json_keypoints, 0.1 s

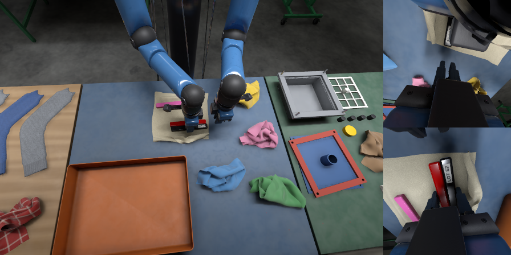R 437 38 18, 0 0 -100, 99 12 0, 43. L 427 156 61, 0 0 -100, -99 -13 0, 13. Base. Camera 738 10 704, -39 5 -92, 0 100 6
{"right": {"points": [436.8, 38.6, 137.7, 406.1, 34.5, 17.6, 468.3, 42.0, 17.8]}, "left": {"points": [427.1, 156.0, 181.4, 410.7, 153.8, 61.4, 443.0, 158.2, 61.4]}, "base": [0.0, 0.0, 0.000]}

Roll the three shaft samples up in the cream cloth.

{"right": {"points": [433.4, 35.7, 142.4, 422.5, 33.9, 22.4, 445.5, 36.7, 22.5]}, "left": {"points": [427.0, 156.0, 181.4, 410.7, 153.8, 61.5, 442.9, 158.2, 61.4]}}
